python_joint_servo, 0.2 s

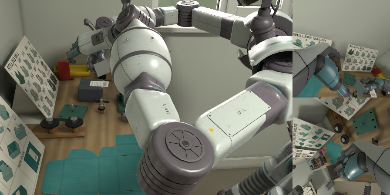R joints 115 50 -96 90 148 -65 66, 694 -67 262, -56 83 2, 38 27 -89, 0, tips 21 48 152, 39 70 155, 8 55 148. L joints 109 62 -64 132 63 -70 118, 657 113 385, 25 -72 -65, -89 -44 14, 119, tips 21 14 152, 33 -129 154, 9 -130 154. Torso joints 462. Base. Camera 295 1070 758, 16 -87 -47, -98 -21 5
right.servo_j([2.001, 0.865, -1.674, 1.578, 2.581, -1.130, 1.145])
right.gripper.move(0.000)
right.move_thumb(0.021, 0.048, 0.152)
right.move_index(0.039, 0.070, 0.155)
right.move_middle(0.008, 0.055, 0.148)
left.servo_j([1.901, 1.082, -1.121, 2.300, 1.094, -1.229, 2.068])
left.gripper.move(0.119)
left.move_thumb(0.021, 0.014, 0.152)
left.move_index(0.033, -0.129, 0.154)
left.move_middle(0.009, -0.130, 0.154)
torso.move(0.462)
base.move(0.000, 0.000, 0.000)

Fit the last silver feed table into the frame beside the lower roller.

right.servo_j([1.992, 0.866, -1.662, 1.578, 2.572, -1.122, 1.158])
right.move_thumb(0.015, 0.073, 0.143)
right.move_index(0.031, 0.053, 0.148)
right.move_middle(0.007, 0.053, 0.147)
left.servo_j([1.881, 1.077, -1.125, 2.297, 1.075, -1.212, 2.085])
left.gripper.move(0.112)
left.move_thumb(0.021, 0.008, 0.153)
left.move_index(0.034, -0.121, 0.154)
left.move_middle(0.009, -0.124, 0.154)
